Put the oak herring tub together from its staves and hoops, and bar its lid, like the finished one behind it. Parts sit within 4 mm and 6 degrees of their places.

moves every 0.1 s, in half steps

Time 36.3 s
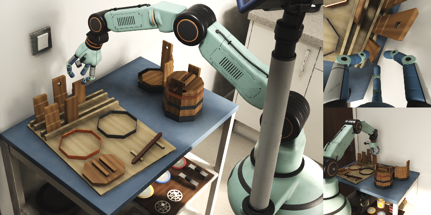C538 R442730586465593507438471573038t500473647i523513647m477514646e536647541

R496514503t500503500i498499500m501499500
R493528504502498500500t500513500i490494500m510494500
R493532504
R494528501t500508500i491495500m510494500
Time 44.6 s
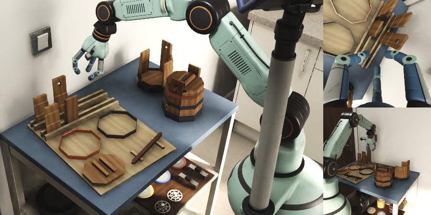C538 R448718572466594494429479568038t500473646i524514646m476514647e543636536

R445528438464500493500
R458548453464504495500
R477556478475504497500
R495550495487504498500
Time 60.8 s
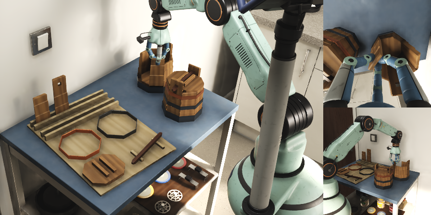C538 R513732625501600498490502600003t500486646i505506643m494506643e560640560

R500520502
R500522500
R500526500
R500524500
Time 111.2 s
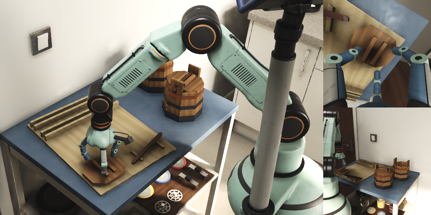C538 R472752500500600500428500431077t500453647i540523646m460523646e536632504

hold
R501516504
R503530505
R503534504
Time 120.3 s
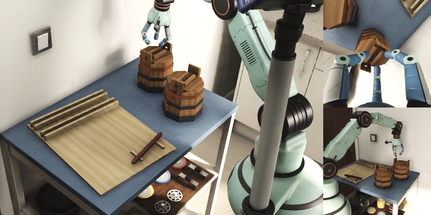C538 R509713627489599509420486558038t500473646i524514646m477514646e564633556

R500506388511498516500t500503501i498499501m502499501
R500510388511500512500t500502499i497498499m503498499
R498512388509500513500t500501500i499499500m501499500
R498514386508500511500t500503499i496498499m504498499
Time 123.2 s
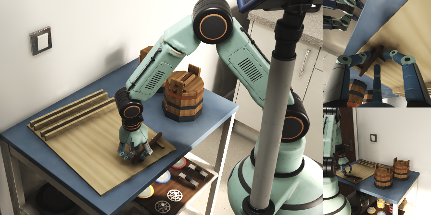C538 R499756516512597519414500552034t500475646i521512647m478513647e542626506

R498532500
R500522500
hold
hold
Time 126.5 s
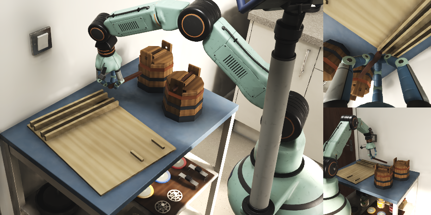C538 R473732578512598515422500562007t500483646i506506643m494506643e537643536

R484496571503504483500
R506498558502502489500
R511496535501502496500
hold
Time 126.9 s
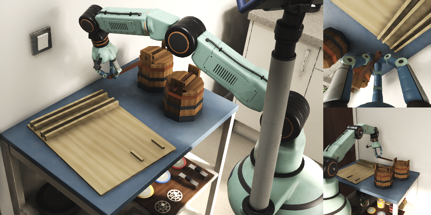C538 R471731593524596514424509565007t500483646i506506643m494506643e531658543

hold
hold
R504504507507500496500
R509506515511502496500
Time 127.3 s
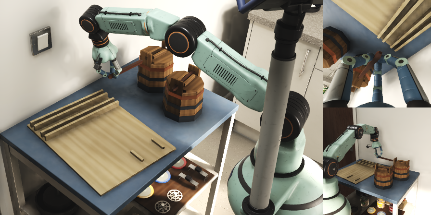C538 R471731594525595517424508565007t500483646i506506643m494506643e531658542

R513504516507502496500
R515500515
R516500517
R516502517
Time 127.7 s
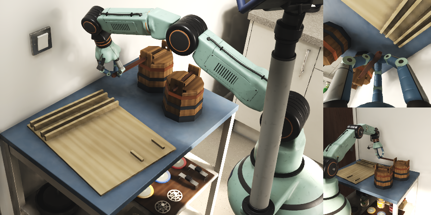C538 R474731597526594519425507566007t500483646i506506643m494506643e532657543

R519502523
R527500531
R535498542
R538498545
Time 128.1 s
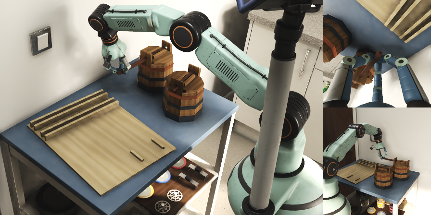C538 R479732603527594519425507566007t500483646i506506643m494506643e535655546

R538500545
R540502545
R540500545
R538498545
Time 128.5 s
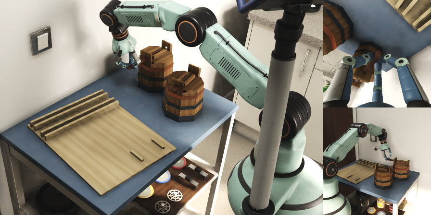C538 R488732614526595519425507566007t500483646i506506643m494506643e539653551

R532500536502502500500
R524500528
R516500519
R513500516
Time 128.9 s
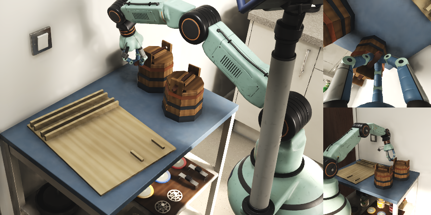C538 R494732621527594520426507567007t500483646i506506643m494506643e542653554

R508500511
hold
hold
hold
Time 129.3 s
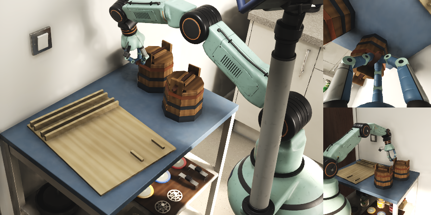C538 R495732622527594520426507567007t500483646i506506643m494507643e542653555

Rt500510496i495495497m505494497
Rt500504498i502499500m498498500
Rt500497500i510503503m490503503
Rt500495500i512504503m487504503
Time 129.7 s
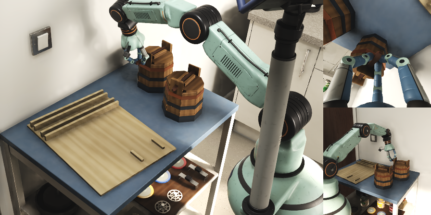C538 R495731622527594520426507567014t500482646i511508644m490508644e542653555

Rt500495500i513504503m487504503
Rt500496501i508503502m492503502
Rt500499501i503501501
Rm496502501
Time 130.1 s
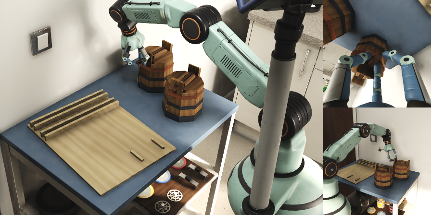C538 R495732622527594520426507567028t500477647i520511647m482510646e542653555

R500500500t500501500i499500500
R498500498m496502501
R490500490
R476500474
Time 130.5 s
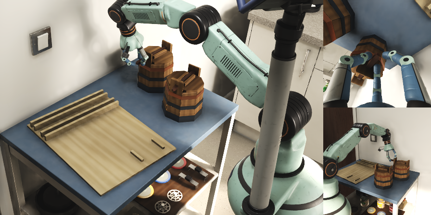C538 R494732621527594520426507567029t500478647i519511647m480512647e542653554

R465500460m500500501
R460500455m502499500
R473502455
R496506462m502499499
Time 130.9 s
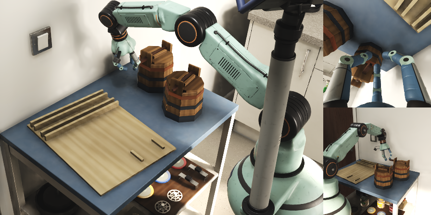C538 R487732611527594520426507567029t500478647i519511647m480511647e538653550

R513506473498500500500
R517504493
R516502507
R515502513
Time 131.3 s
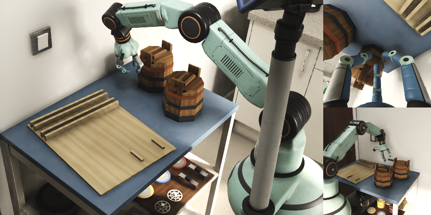C538 R490733610527594519426507567028t500478647i519511647m481511647e540649548

R515500515
R513500516
R511500514
R513500516
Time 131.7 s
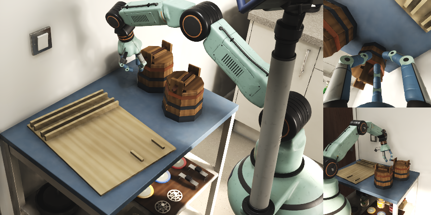C538 R493733612527594519426507567028t500478647i519511647m481511647e542648550

R511500512
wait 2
R500500500
hold
R492494489500500502500t500488500i510506500m490506500
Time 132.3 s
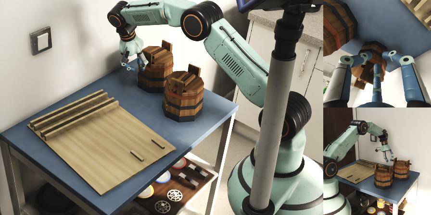C538 R494733614527594519426507567028t500478647i519511647m481511647e542648551

R477484468501498504500t500484500i514508500m486508500
R478474449502498512500
R493470442503498524500i507504500
R509464441503496534500
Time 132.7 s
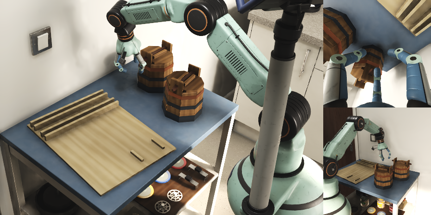C538 R490728605517596521424499566058t500463647i532518647m468518647e546638544

R515464442503496536500
R513464442504496538500
R511468443503496536500
R513468442505496536500
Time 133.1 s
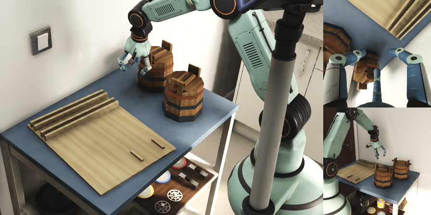C538 R492721592490596524426476563059t500462647i533519647m467519647e561619533

R513466442505496536500
R510470449502496532500
R508476458501496526500
R505486475501496516500
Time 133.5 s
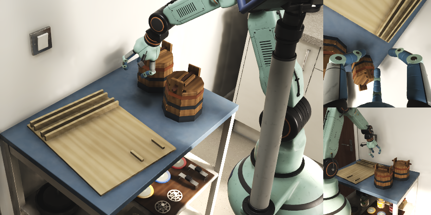C538 R494714581466590527432457560059t500462647i533519647m467519647e574610523

R502494489502498508500
hold
R498500500
hold
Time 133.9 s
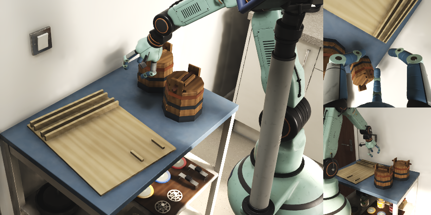C538 R494713580463589527434454559059t500462647i533519647m467519647e576608522

hold
hold
hold
hold
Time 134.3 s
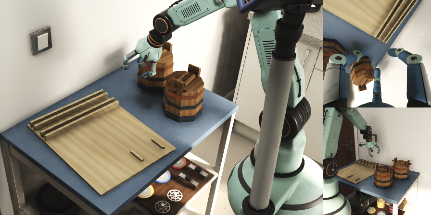C538 R494713580463589527433454559059t500462647i533519647m467519647e576609522

hold
hold
hold
hold
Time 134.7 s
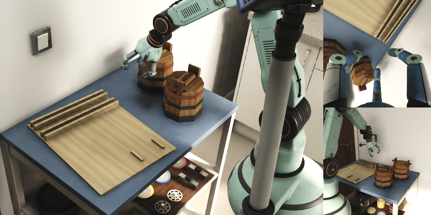C538 R494713580463589527433454559059t500462647i533519647m467519647e576609522

done
